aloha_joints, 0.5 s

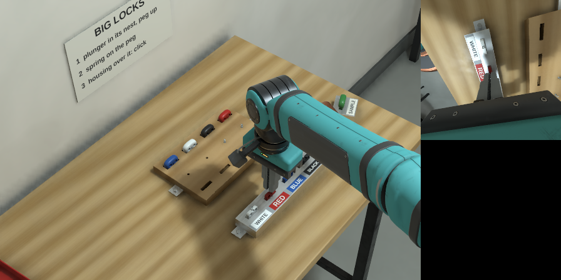R joints -1 -7 117 0 69 67, 567 6 59, 0 0 -100, 92 40 0, 3. Camera -210 479 1141, 63 -28 -72, -43 -90 -3
[-0.013, -0.118, 2.050, -0.004, 1.208, 1.171, 0.03]

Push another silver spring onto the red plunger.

[-0.013, -0.117, 2.057, -0.004, 1.200, 1.171, 0.00]
